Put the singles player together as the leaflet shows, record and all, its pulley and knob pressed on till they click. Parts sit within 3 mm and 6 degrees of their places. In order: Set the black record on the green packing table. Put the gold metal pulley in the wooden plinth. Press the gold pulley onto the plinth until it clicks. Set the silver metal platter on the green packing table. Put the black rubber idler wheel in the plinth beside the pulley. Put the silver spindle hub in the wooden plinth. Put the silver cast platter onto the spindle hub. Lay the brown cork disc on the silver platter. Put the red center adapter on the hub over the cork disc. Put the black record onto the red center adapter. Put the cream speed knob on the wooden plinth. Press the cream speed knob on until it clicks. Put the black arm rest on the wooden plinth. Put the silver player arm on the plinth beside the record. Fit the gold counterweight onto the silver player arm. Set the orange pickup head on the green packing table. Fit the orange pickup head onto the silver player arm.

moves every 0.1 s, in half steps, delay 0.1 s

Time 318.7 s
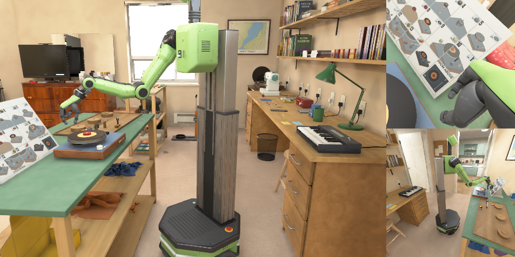C515 R343582588500600501405500468015t515526625i515567625m506543574r490540566e427549635

B466502419
B466503419
B468502422
B470502428
B473502435
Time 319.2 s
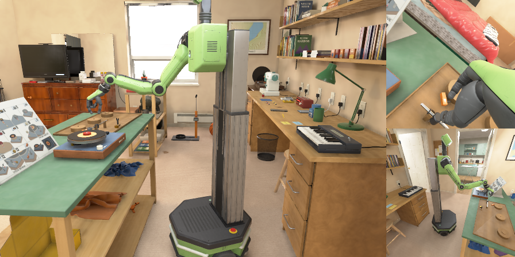C515 R356582646500600501400500496015t515526625i515567625m506543574r490540566e449549667

B476502443
B480501454
R498500498 B485501465
B490501477
B495500489
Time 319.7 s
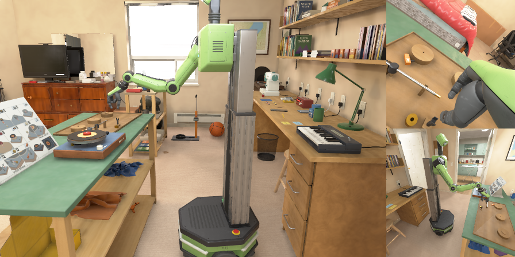C515 R373582682500600501401500516015t515526625i515567625m506543574r490540566e469549684

R496502496
hold
hold
hold
R502498502
